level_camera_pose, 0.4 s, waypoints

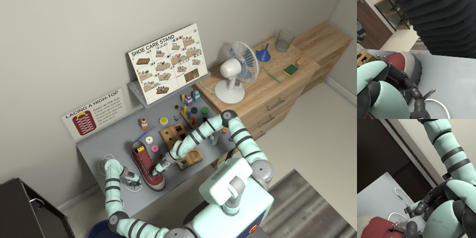R -73 1380 554, -29 95 -10, -79 -30 -54, 5, tips 15 26 90, 15 52 91, 5 36 62. L -197 1457 517, 2 98 -19, -100 0 -9, 0, tips 15 -31 90, 16 -44 92, 5 -37 55. Base. Camera 1505, 2 83 55, 100 -3 0
R482845388471595490421470446005t500500500i500500500m500500500 L451864379502598481400500491000t500500500i500500500m500500500 B500500500

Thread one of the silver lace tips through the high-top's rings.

R481845389471595490421470446005i500501500m500501500 L451861379508598482408500462000t501496498i501504498
